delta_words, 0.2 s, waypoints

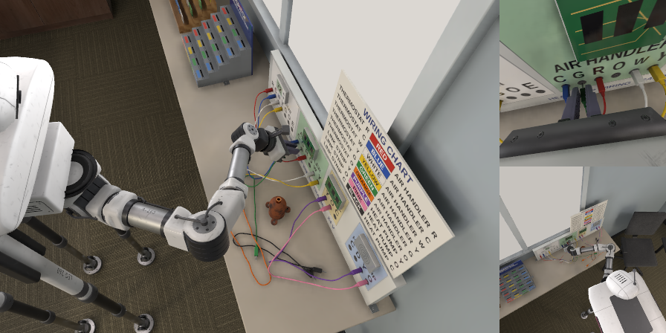R 150 970 670, 74 63 23, 31 0 -95, 12. Base. Camera 1850, 0 85 53, 100 0 0

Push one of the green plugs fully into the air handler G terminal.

R right 12 down 1 away 4 ccw 1 tipright 1 close 12 B500501500
